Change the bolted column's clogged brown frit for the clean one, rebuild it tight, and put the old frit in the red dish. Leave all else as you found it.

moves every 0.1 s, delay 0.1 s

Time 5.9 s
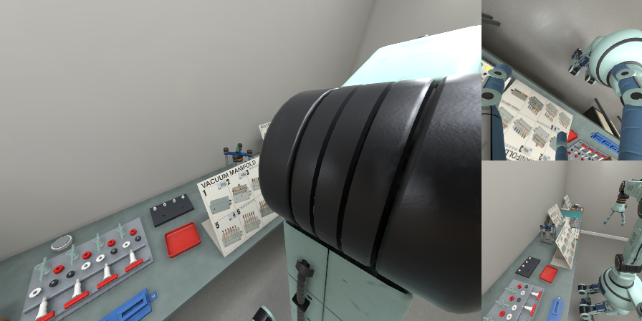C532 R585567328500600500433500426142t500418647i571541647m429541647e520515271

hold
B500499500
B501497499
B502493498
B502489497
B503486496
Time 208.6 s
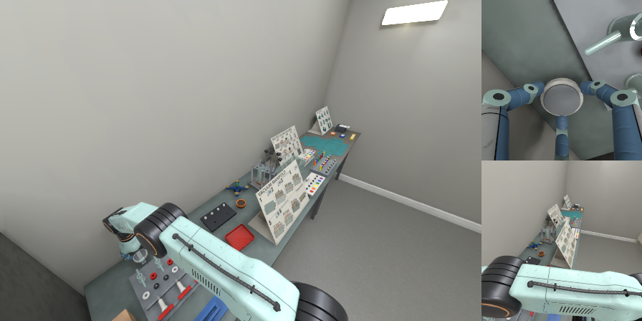C532 R382692351500600500479500402053t500465646i530518646m471517646e452591314

R506469496500507500500
R509468494499513500500
R511469492499517499500
R512471492500518499500
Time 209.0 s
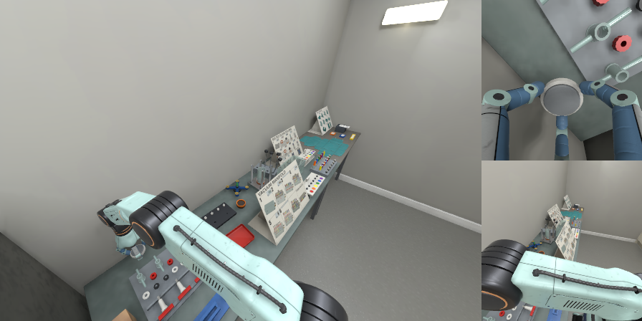C532 R385679349499600500469500405053t500465646i530518646m471517646e454578313

R513471491500518500500
R513470491500519500500i490492497
R513471491500519499500
R513471491499518499500
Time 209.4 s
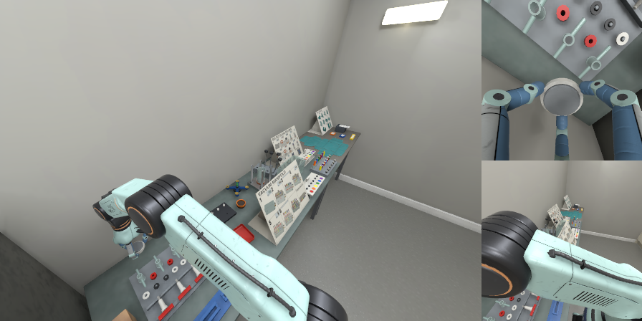C532 R390666346499600500443500418053t500465646i531518646m471517646e459564310

R513471492499518500500
R514471493500518500500
R515471494500518499500
R515471495500518499500
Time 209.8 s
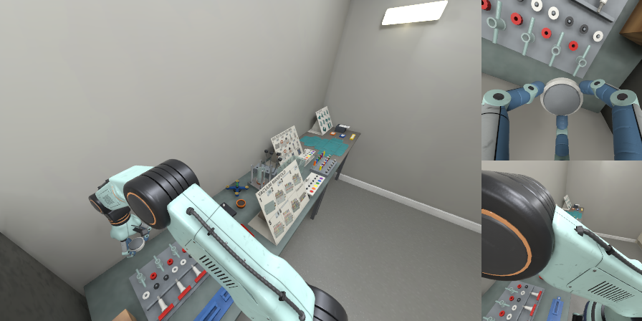C532 R396653342499600500423500437053t500465646i531517646m471517646e466552307

R515471497500519500500
R515471498499519500500
R514475499499518499500
R511480499500517499500
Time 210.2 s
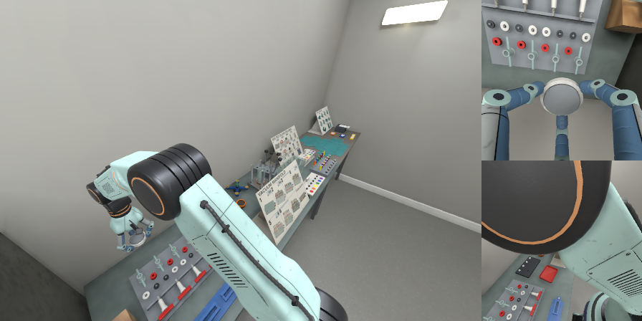C532 R404639340499600500407499464053t500465646i531517646m471517646e475540303

R506489500500511500500
R502496500
hold
hold
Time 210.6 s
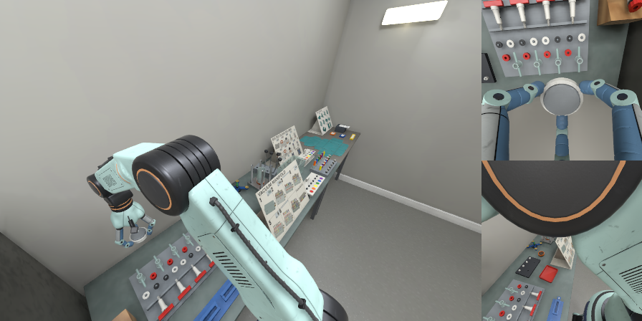C532 R406635340500600500403500477053t500465646i531517646m471517646e477538302

hold
B500498500
B500496500
B500494500
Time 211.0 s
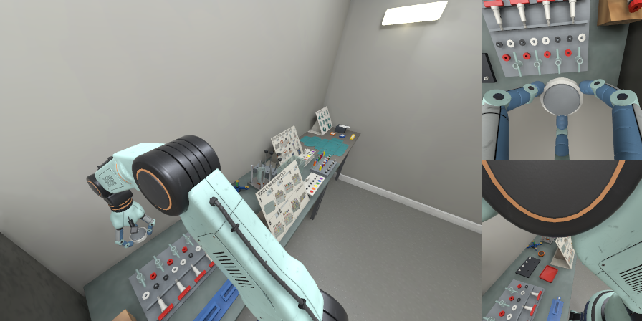C532 R406635340500600500403500477053t500465646i531517646m471517646e477538303

B500492500
B500490500
B500488500
B500486500
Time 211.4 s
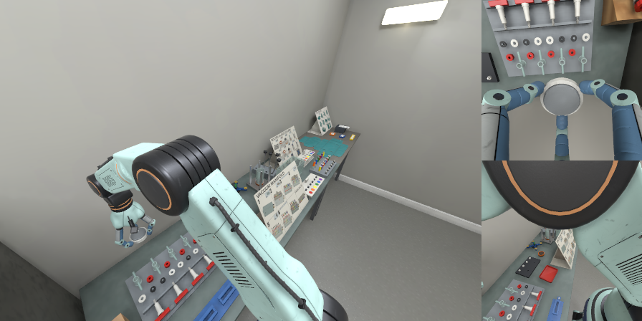C532 R406635340500600500403500477053t500465646i531517646m471517646e476538302

B500484500
B500482500
B500480500
B500478499
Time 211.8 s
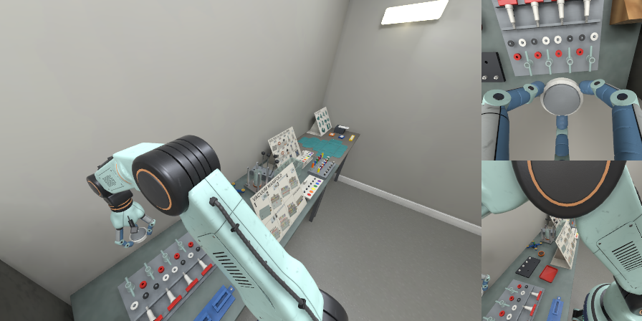C532 R406635340500600500403500477053t500465646i531517646m471517646e476538302

B500477499
B500476500
B500474500
B499472500
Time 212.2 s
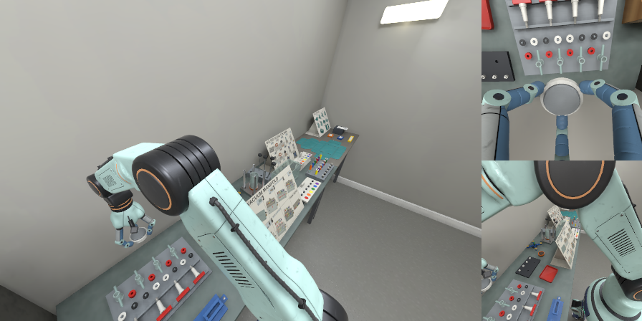C532 R406635340500600500403500477053t500465646i531517646m471517646e476538302

Ri489493497m509494497 B499470500
B500469500
B500468500
B500467500
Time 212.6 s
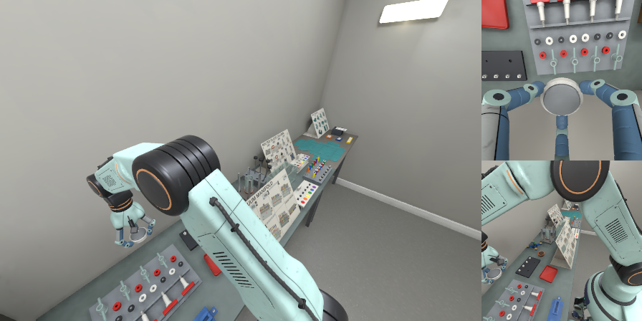C532 R406635340500600500403500477053t500465646i531518647m471517646e477538302

B500465499
B500464499
B500464500
B500463500
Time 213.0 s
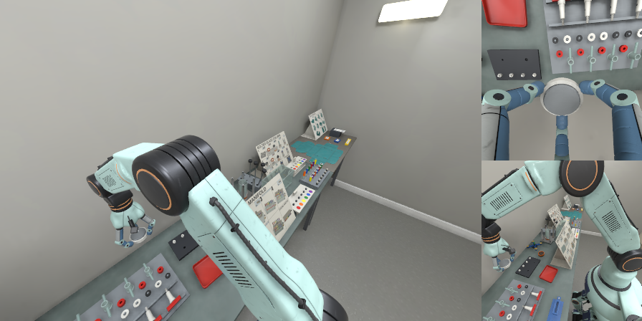C532 R406635340500600500403500477053t500465646i531518647m471517646e475538301

B500462500
B499462500
B499461500
B500460499
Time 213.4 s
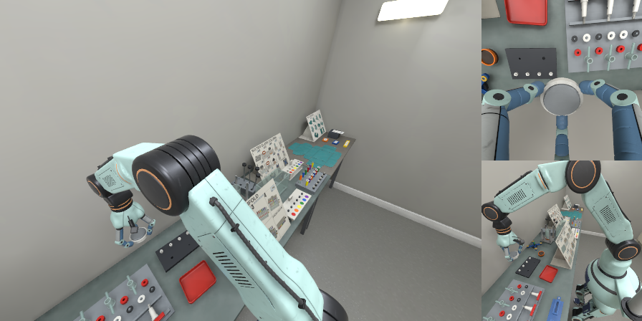C532 R406635340500600500403500477053t500465646i531518647m471517646e475538301

B500460499
B500459500
B500460500
B500460500
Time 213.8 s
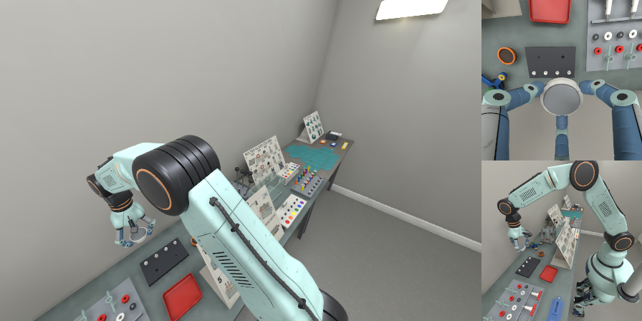C532 R406635340500600500403500477053t500465646i531518647m471517646e475538301

B500460499
B500460499
B499461500
B499461500
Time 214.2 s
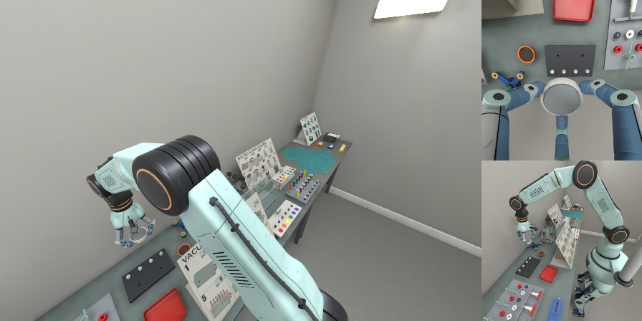C532 R406635340500600500403500477053t500465646i531518647m471517646e475538301

B500461500
B500462500
B500463500
Rm508493497 B500463499
